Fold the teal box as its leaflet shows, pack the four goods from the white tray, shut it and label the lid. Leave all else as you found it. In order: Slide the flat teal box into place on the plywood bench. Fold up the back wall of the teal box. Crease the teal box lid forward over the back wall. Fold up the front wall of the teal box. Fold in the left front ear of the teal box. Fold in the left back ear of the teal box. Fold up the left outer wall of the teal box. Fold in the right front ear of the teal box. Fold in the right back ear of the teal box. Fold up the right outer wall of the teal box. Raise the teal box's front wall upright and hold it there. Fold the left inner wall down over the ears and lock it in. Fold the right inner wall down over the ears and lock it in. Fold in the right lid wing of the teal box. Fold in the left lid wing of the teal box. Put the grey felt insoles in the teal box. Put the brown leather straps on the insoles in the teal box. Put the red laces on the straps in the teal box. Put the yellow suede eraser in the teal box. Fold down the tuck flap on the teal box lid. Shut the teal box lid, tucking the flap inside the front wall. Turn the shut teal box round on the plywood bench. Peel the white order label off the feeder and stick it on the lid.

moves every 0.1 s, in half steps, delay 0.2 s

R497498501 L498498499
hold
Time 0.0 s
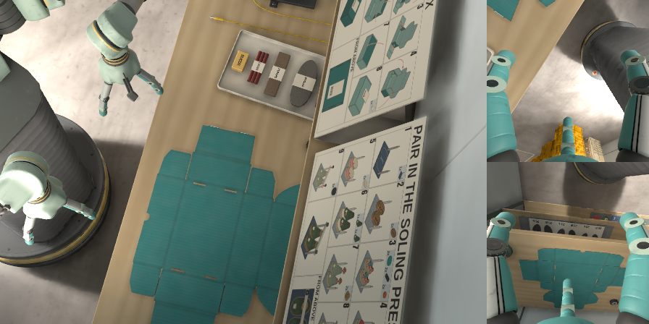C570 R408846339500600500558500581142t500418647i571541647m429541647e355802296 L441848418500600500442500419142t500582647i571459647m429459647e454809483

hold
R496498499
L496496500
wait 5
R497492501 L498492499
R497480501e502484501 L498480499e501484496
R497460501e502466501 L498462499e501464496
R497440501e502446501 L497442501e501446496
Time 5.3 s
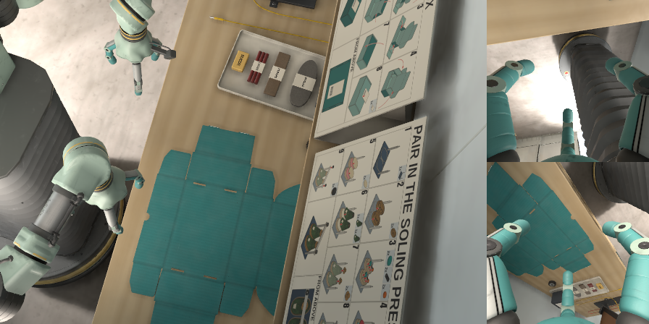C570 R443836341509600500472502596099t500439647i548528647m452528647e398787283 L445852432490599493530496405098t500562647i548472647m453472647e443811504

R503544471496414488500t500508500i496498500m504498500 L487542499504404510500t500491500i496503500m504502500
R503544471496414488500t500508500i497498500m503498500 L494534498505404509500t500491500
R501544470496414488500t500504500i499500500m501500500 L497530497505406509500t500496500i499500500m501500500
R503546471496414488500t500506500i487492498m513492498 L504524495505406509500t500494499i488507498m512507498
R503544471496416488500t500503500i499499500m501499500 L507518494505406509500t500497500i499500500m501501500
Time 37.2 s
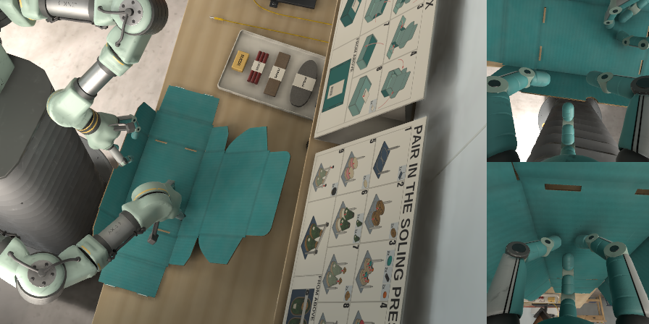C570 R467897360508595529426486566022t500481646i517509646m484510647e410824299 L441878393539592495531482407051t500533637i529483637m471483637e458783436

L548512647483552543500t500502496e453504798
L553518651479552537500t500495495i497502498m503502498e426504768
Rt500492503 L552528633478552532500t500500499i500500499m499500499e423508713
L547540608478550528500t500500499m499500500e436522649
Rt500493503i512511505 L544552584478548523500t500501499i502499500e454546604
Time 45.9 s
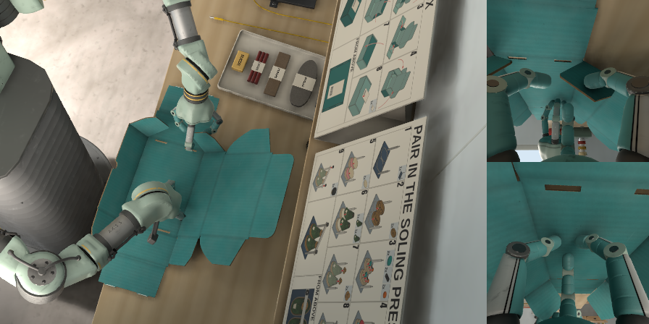C570 R467897360508596528426486566023t500481646i517510647m484510647e410823298 L482884402494594466594516530048t500532633i528484633m472484633e457796477

hold
L507498509505490504500
L518496520507480509500
Rt500495502i519508505 L531494536510464517500
L543492550514450525500
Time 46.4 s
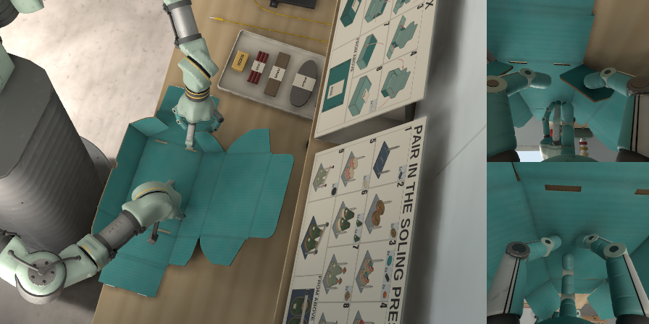C570 R467897360508596528426486566023t500481646i517510647m484510647e410823299 L483884403494594467594517531048t500532633i528484633m472484633e457796477

L553490560518436531500
L559492567521428534500
L560502565517420533500e506522491
L555514557515416528500e503532499
Ri519507505 L546532542508410518500e501538509
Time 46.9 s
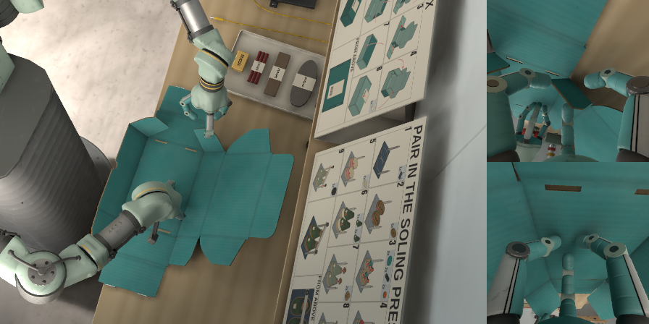C570 R467897360508596528426486566023t500481646i517510647m484510647e410823299 L492883413488596474573527563048t500532633i528484633m472484633e457796477

L536544529504408510500
L529554520502410505500
R490518503 L523556513501416503500t500501500
R490514503 L514552508500436500500
R490510503 L504546506500460500500
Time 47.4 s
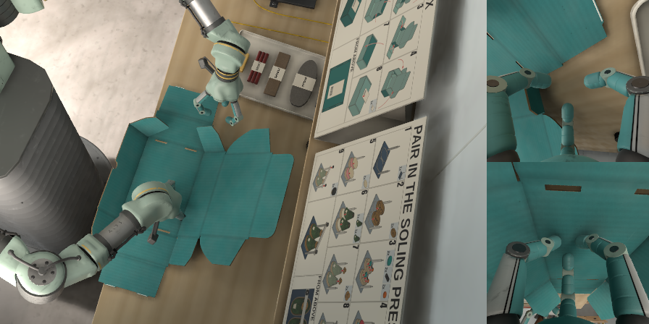C570 R467897360508596528426486566023t500481646i517510647m484510647e410823299 L500890420493596472523529593048t500532633i528484633m472484633e457803479

R491508501t500496502 L490534504
R491508501 L481524505
R490508503 L474512505
R488510504500496500500 L474506505
R486510503500494500500i516508504 L474500505
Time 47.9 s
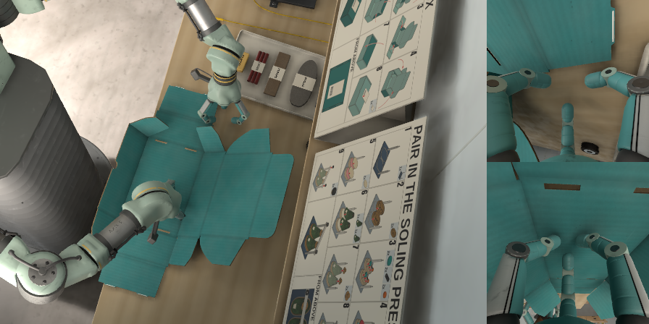C570 R466896360507596528426486566025t500479647i519510647m484510647e410823298 L500898422499596471501529596049t500533633i528484633m472484633e456806481

R483510504i515508504 L476498505
R483510504502494501500t500499500i514508504 L475498507e495508517
R483510504501494503500i513508504 L476498505e494510519
R485510505501492503500t500500499i512508504 L476498505t500500501e493510517
R485510505t500501500 L476496505e494506515
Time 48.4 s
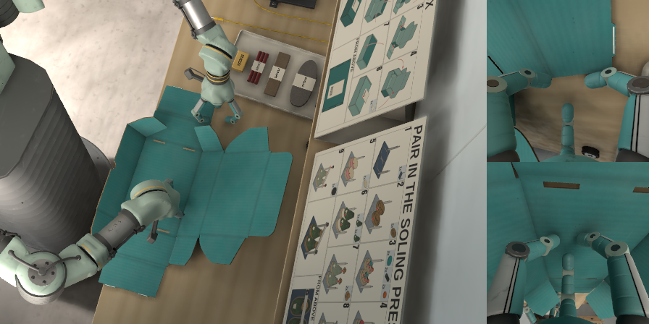C570 R465896361507596528425486564026t500478648i520510647m484510647e410823298 L496899423500596471501529596049t500533633i528484633m472484633e455805485

R487508506t500501500i511508504 L485480505
R488504504t500502500 L490464503498498499500
R490498503i510508504 L477452510496498500500
R491494501i509509504 L451452521492500499500
R496494499501502498500i508508503 L410464535485500500500
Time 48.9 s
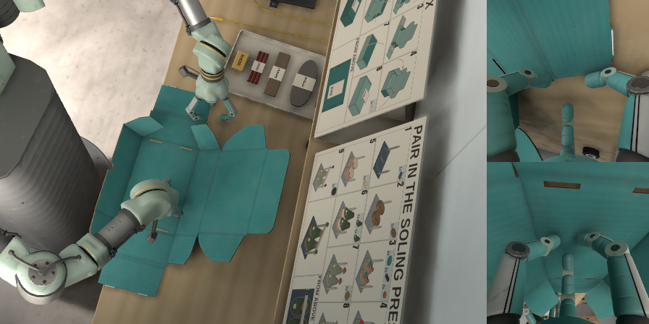C570 R464896361505596529423485562025t500480647i520509647m484510647e410823298 L493896424500596471501529596049t500533634i528484633m472484633e453804488

R501494496501506498500 L378476546480500501500e429510616
R507496494501510498500i504503501 L356486552478500502500
R509498493501512498500i502501501 L347488553476500501500
R507504494i500499500 L353490548478500500500
R504512495i498497499 L369490542480500501500
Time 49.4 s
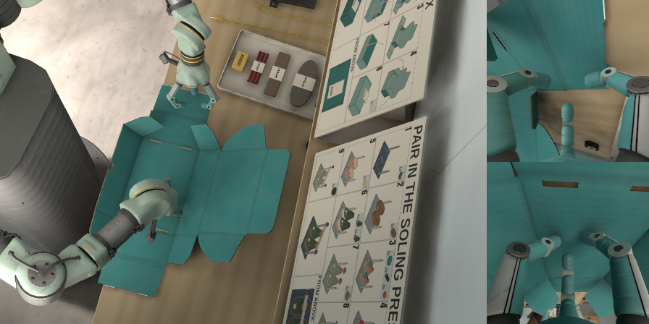C570 R464896361506596529425485564030t500480647i525516650m484510647e410823298 L475891431500592461501539592049t500533634i528484633m472484633e439804509

R501518496i496495498 L394492533485500500500
R501520498i495493498 L421494524488502502500
R501522498i495492498 L451496515
R500522500i496492499 L474498507
R497520501500500500500t500499500i498492499
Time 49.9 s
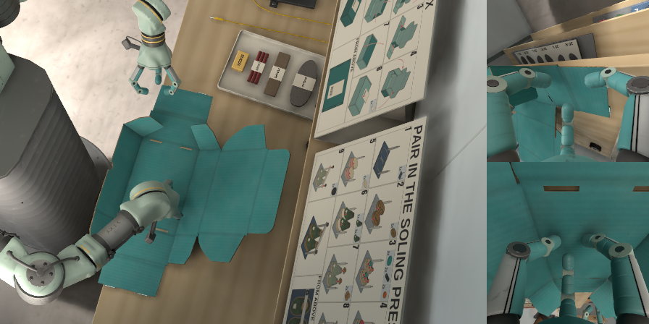C570 R465896360507596529427485566027t500481647i520516647m484510647e410824298 L453890438500587451501549587049t500533634i528484633m472484633e424808523

Ri500492500
Rt500496502
Ri503494501
Rt500495503i504495501
Rt500494503i505496502
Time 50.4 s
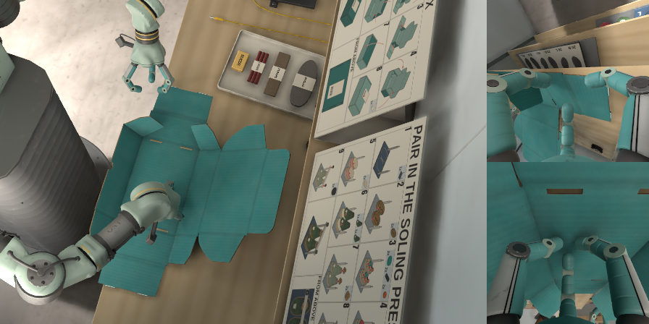C570 R466897360508596528427486567018t500483645i514509645m484510647e410824298 L451890438499587450501550587049t500533634i528484633m472484633e423808524

R495516502i506497502 L500500500
Rt500493504i506498502 L501516496500498500500
Rt500493504i507499502 L502534494500496500500
Rt500492504i508500502 L502554490500494500500
Rt500491504 L505564487500494500500
Ri508501503 L514554482500494500500
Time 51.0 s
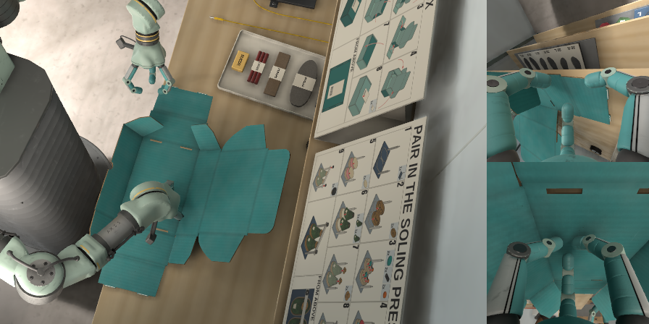C570 R466897360508596528427486567018t500483645i514507645m484510647e410824298 L451894438500587450500550587049t500533634i528484633m472484633e425809523

Rt500490504i509502503 L524534477
Rt500489505 L527510476
Ri510503504 L525492480
Rt500488505i510504504 L516480487
Rt500487505 L510470491501500498500
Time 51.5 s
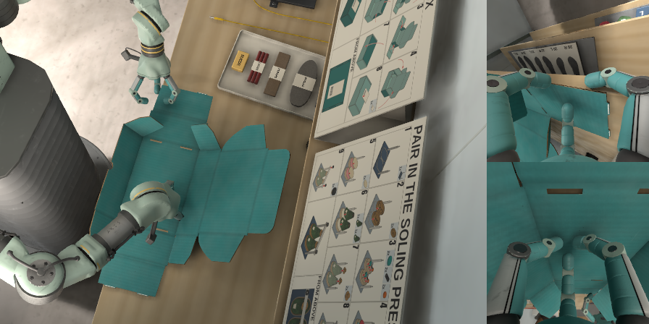C570 R466897360508596528427486567019t500483646i515507645m484510647e410824298 L455900434501587450498550587049t500533634i528484633m472484633e430812518

Ri510505504 L517458485505502498500t500499499
Ri510506504 L527448476510506497500t500497498
Rt500487504i510507504 L539438457519512495500
Ri509508504 L540432443529518497500t500496497
L531426424536524497500t500497498
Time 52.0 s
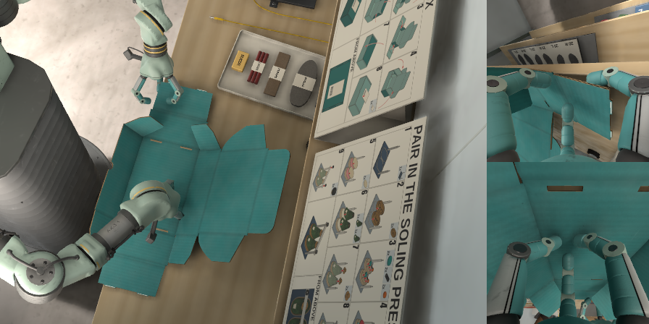C570 R466897360508596528427487567021t500481647i517507646m484510647e410824298 L459894432500588453499547588049t500533634i528484633m472484633e433809516

Rt500487504i509508504 L524422408538526496500
Ri509509504 L514424391534528496500
Rt500486504 L503432380527526496500t500498500
Ri509510504 L493444374519522497500e566446352
Ri509511504 L483456370512518498500
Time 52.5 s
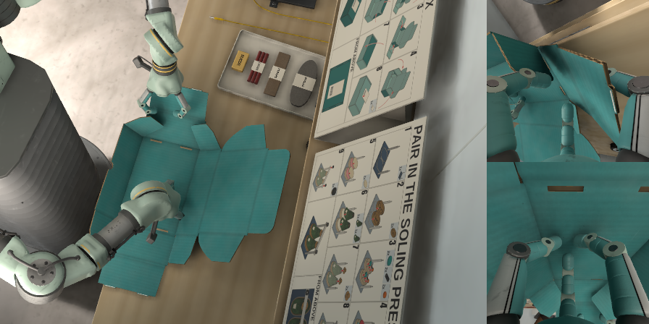C570 R466897360508596528427486566021t500482646i517507646m484510647e410824298 L464881416496596474515526595048t500532632i528484633m472484633e450798494

L479474371507512499500t500499500
Rt500486504i509510504 L477492376
L479506392
L484510418
L493506463t500499500
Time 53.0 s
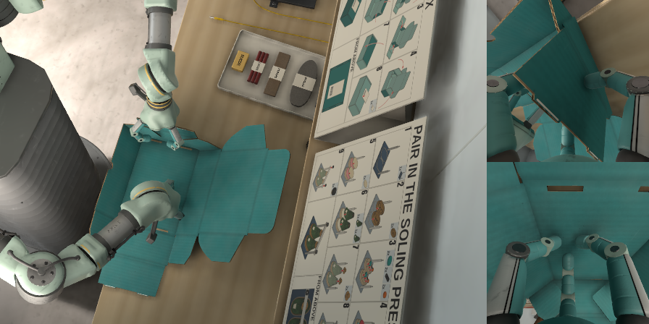C570 R466897360508596528427486566022t500481646i517510646m484510647e410823298 L461876393495598480523520595049t500532633i528484633m472484633e458793469

L504496506
L514490551500500500500t500498500
L522484584503500499500
Ri510509504 L527488610e473486599
Rt500487504 L530488624e465488607
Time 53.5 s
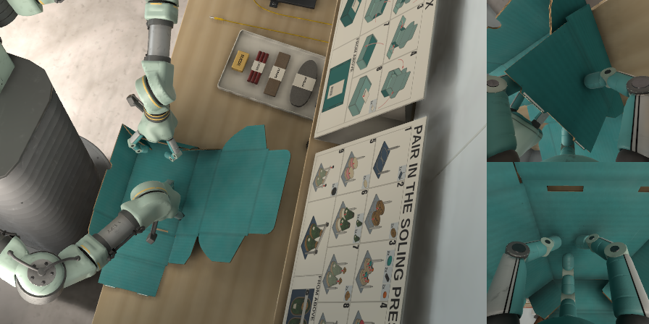C570 R466897360508596528426486566022t500481646i517510646m484510647e410823298 L461876393495598481523520595048t500532633i528484633m472484633e458793470

L530474629e457484612
L529454622e451480610
L524436605t500501500e451472595
Ri510508504 L521428586e454470576
L514434566
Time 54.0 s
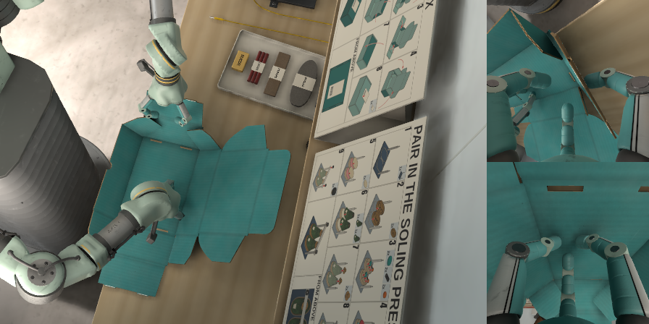C570 R466897360507596528427486566023t500481646i517510646m484510647e410823298 L467870416496598481523519595048t500532633i528484633m472484633e450789491

L511448548
L506466528
Ri510508505 L505480515
Rt500488504
hold
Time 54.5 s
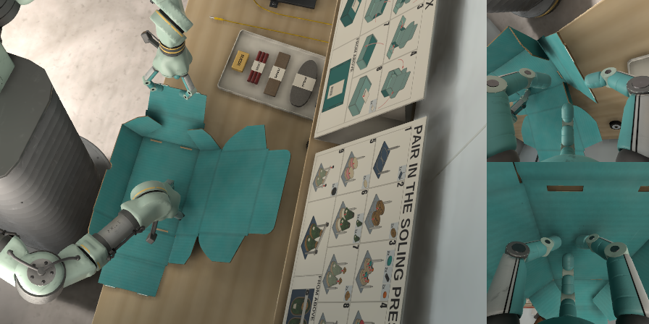C570 R466897360508596528427486566023t500481646i517510646m484510647e410823298 L469861426496598481523519595049t500533633i528484633m472484633e444786499

L498498499
hold
R494516500 L498498499500502500500t500502502i504497505m496498505
R487500501 L503492508499510497500t500507509i510494513m490495513
R477478504t500489504 L508484518495522496500t500511512
R466448504 L515474532492538493500i507496508m493496508
R459414505t500494502 L515466536490552492500
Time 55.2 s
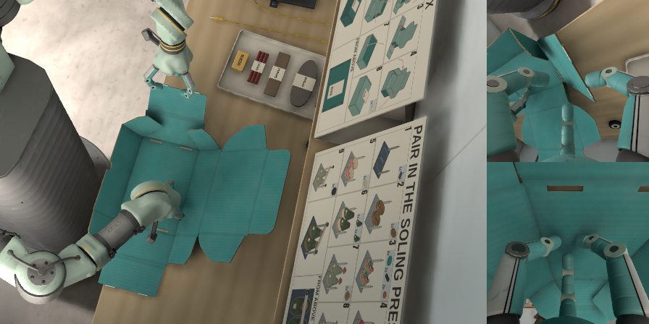C570 R465896361507596528426486566025t500479647i518511648m484510647e410823298 L470861427496598481525519595062t500537639i535480641m465480642e443786500

R455376504501498498500t500504499i498498499 L506468507492564488500
R449360499499490497500t500509497i493494496 L493474465494572487500
R447380470497470492500t500509497i492493496 L478488409498574484500t500501500e544476423
R449412439495446485500i494495497 L469500369502572484500e561472387
R452448411495428481500 L462508344504570484500e568474359
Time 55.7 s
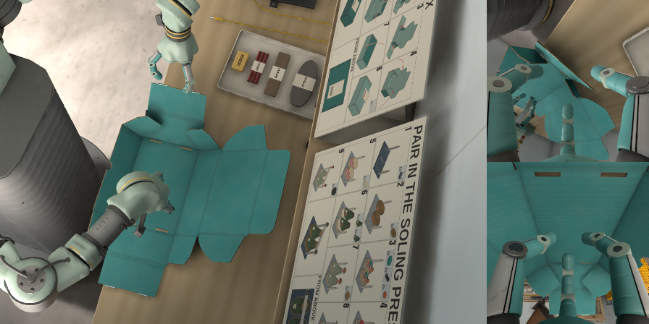C570 R458879361507596528425486565029t500476648i522514649m484510647e407810291 L471856428494597478558521579074t500544646i539477646m461478646e443784500

R454470400494418478500 L456512336504568484500e565480345
R456482396492414477500 L455520335504566484500e557490338
R458484397490412477500 L456532346503562486500e548502338
R458486397490412477500 L466570381503548488500e541532366
R459486399492414477500 L478608422500532494500e534560399
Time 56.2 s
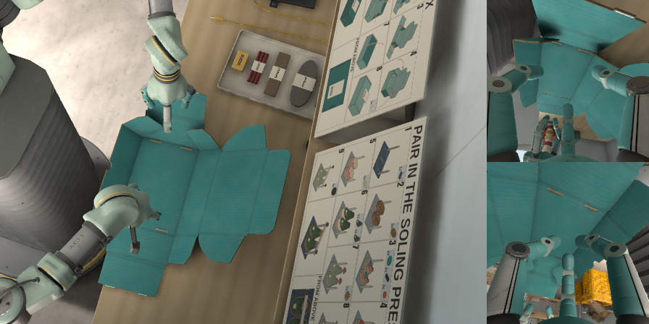C570 R450870345506596528403499525024t500480647i517510647m484510647e395803278 L465858400495599483588512545074t500545646i539477646m461477646e455780473

R460488406491420479500 L487640462
R467490417493428480500 L493652486
R472490435493442484500 L494640498498502499500
R479492451496456488500 L497622503
R485494468497472492500 L497594501
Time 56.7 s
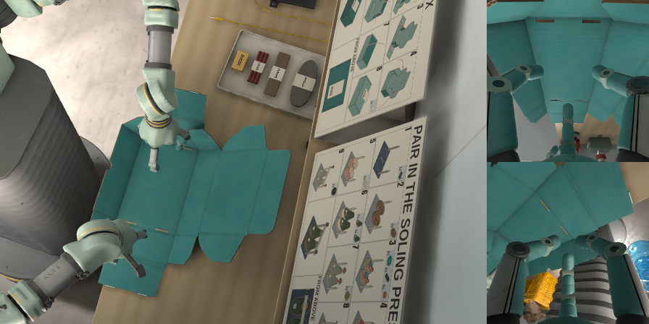C570 R443868326506596526405514472024t500480647i517510647m484510647e382799269 L462880387496599485596508528074t500545646i539477646m461477646e460793459

L497570501
L497552501
L499538502
L499524504
hold
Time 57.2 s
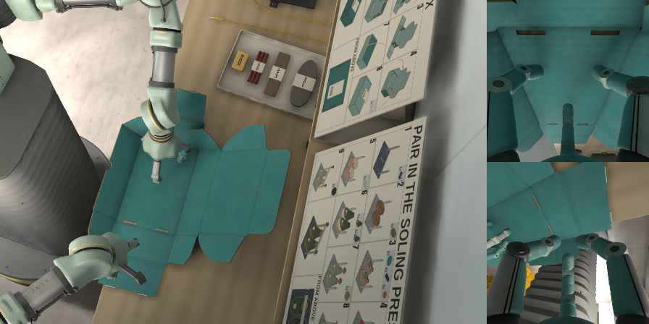C570 R441867321507596525411517457024t500480647i517510647m484510647e379799267 L462896386496599485596508528074t500545646i539477646m461477646e461803457

Lt500501501i499501501
Li499501502
hold
hold
Lt500502501i499502502
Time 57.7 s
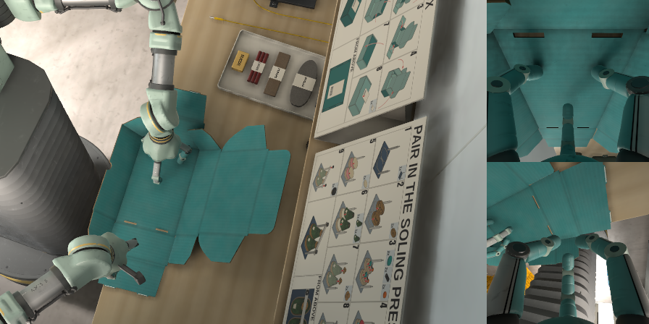C570 R441867321507597525411517457024t500480647i517510647m484510647e379799267 L462897386497599486596507528074t500544646i539477646m461477646e461803456

L497516503
R501498503
R502498505 Li499502502
Lt500502501i499502502
Lt500503501
Li499502502
hold
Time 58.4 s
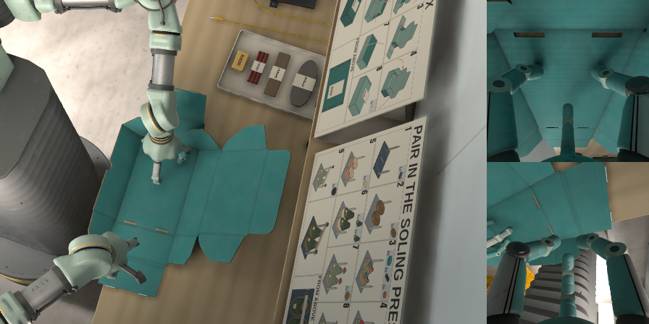C570 R441867321507597525411517458024t500480647i517510647m484510647e380799268 L462897386496599486596507528074t500545647i539477647m461477646e461803456

hold
Rt500497501i502501501m497502501
Rt500483505i515508505m484509505
Rt500461505i535520505m465520505
Rt500449501i547527500m453527500
Rt500455495i541524495m459523495
Rt500473494
Rt500487496
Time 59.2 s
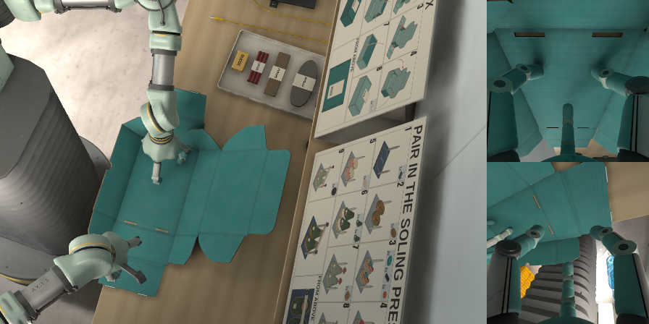C570 R441867321507597525411517457108t500437652i553531652m447531652e380799268 L462897386496599486596508528074t500545647i539478647m461477646e461803456

hold
Li498502501
Rm499501500
R499500502500498500500t500514500i493496500m507496500 Lt500503500
R495504502500494500500t500513500i490494500m511494500
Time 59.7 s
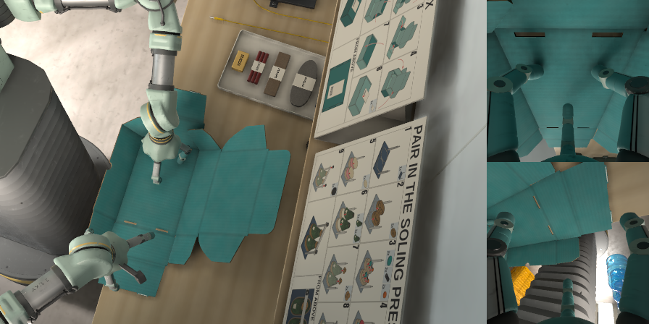C570 R441867321507597525411517457142t500417647i571541647m430540647e380799268 L462897386496599486596508528074t500545647i539477647m461477646e461803456

R492508503501490498500t500511500i490494500
R488514504501486496500t500507499i491495499m509495499
R486518503500484496500t500506500i491495500m509495500 Lt500503501
R483520504500480494500t500505500i490494500m510494500 Li498502502
R481524503500476494500t500506500i490494500m510494500
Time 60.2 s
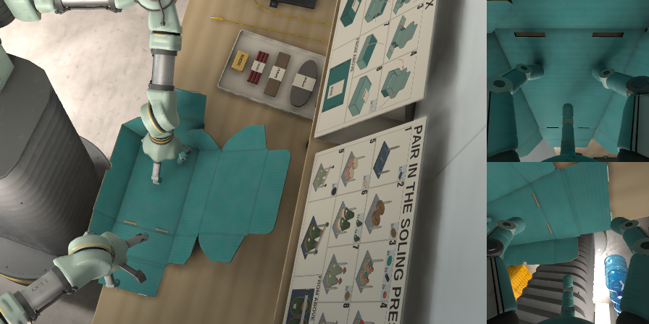C570 R440869321506596526414518453118t500433647i558534647m442533647e379800267 L462897386496599486596508528074t500545646i539478646m461477646e461803456

R479528504501474492500t500507500i490494500m510494500
R474532505501470492500t500508500i490494500m510494500
R472536506502468490500t500508500i490494499m510494499
R470538505502464490500t500508500i490494495m510494495 Li498501501
R469540507504464491500t500508500i490494491m510494491
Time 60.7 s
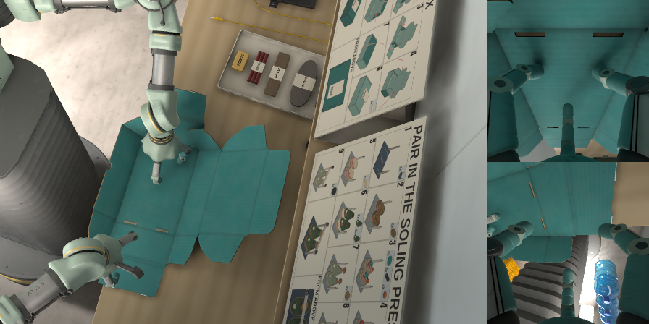C570 R436874322506596528423522440089t500443647i544525647m457525647e376803265 L462896386496599486596508528074t500545647i539478647m461477646e461803456

R469540507504462491500t500508500i490494488m510494488
R469540507502462490500t500511495i496498494m504498494
R469540507502462490500t500512492i496498495m503498495
R469540507502464490500t500512489
R471538508502466490500t500510494i496498498m504498498
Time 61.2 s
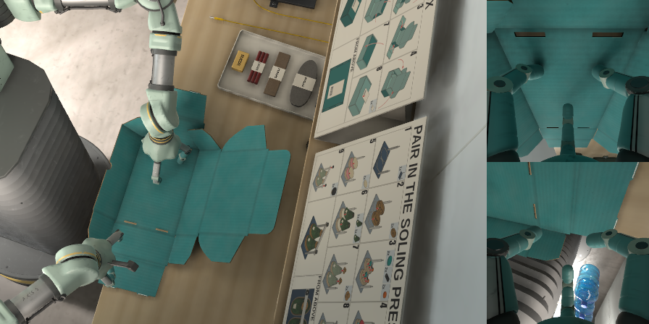C570 R430882323505595531441528424059t500457645i530517636m470517636e373808264 L462897386496599486596508528074t500545647i539478647m461477646e461803456

R474536507501468492500t500511498i488493493m513493493
R476530505501472492500t500499501i500500499m500500499
R479528504500474494500t500499497i502501500m498501500
R481524505502478494500t500497497i506504503m493504503
R483520504502480494500
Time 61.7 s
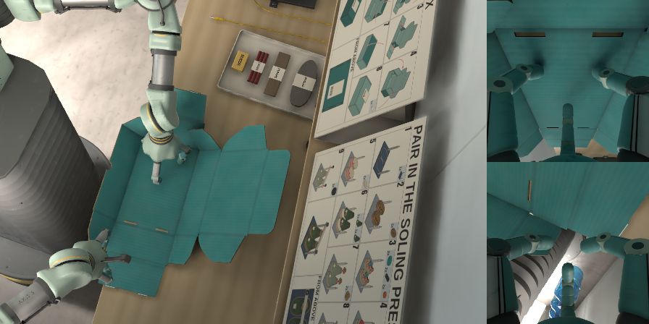C570 R425889324504594533461532414040t500469638i523513631m477513631e370811263 L462897386496599486596508528074t500545647i539478647m461477646e461803456

R487516506501484496500t500500499
R490512504501486496500t500500499i501500500
R492508503
hold
Li498501501
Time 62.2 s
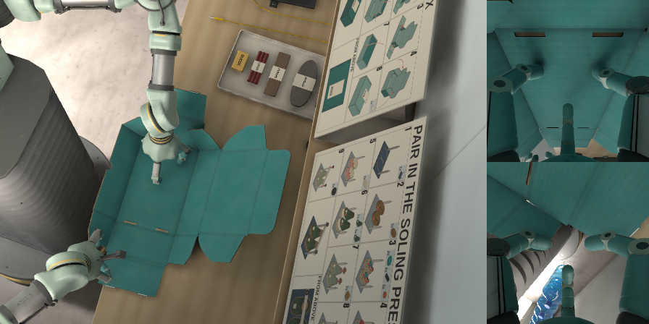C570 R422893324503594535473534410049t500468634i528516633m472516633e369813262 L462897386496599486596508528074t500545647i539478647m461477646e461803456

hold
hold
R506498522
R512498544
R520498573e559504526
R529496589 Li498500502
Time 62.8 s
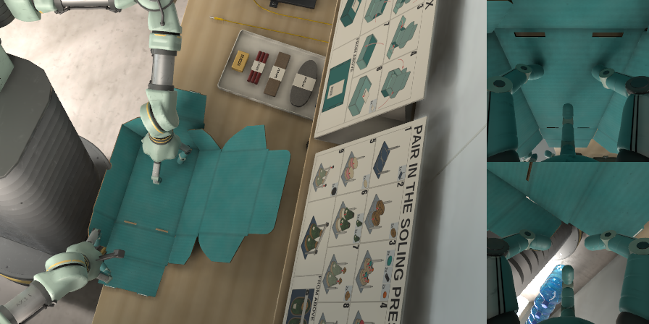C570 R422893325503594535474534410049t500468634i528516633m472516633e370814263 L462897386496599486596507528074t500545647i539478646m461477646e461803456

R542484582499496497500
R557470562497490497500
R572456542499482493500
R582452533499476493500
R583454540499472491500
